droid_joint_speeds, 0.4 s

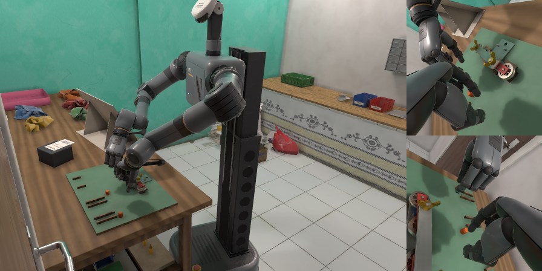R joints 39 42 -69 114 28 -45 16, 494 45 874, 22 3 -97, 40 91 12, 12, tips 17 26 123, 25 67 125, 6 44 75, -13 40 67. L joints 68 83 -101 125 89 -15 -40, 467 180 869, 23 -1 -97, -12 99 -4, 12, tips 17 -26 123, 25 -66 125, 6 -44 75, -13 -40 67. Torso joints 699. Base. Camera 570 1180 1511, -35 -85 -40, -93 37 3

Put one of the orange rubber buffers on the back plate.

[0.14, -0.18, -0.12, -0.32, -0.02, 0.30, -0.31, 0.87, 0.000, 0.000, 0.000, 0.000, 0.000, 0.000, 0.000, 0.000, 0.000, 0.000, 0.000, 0.000, -1.44, 0.06, 1.12, -0.17, -2.00, 0.16, 1.67, 0.88, 0.000, 0.000, 0.000, 0.000, 0.000, 0.000, 0.000, 0.000, 0.000, 0.000, 0.000, 0.000, 0.000, 0.000, 0.000, 0.000]
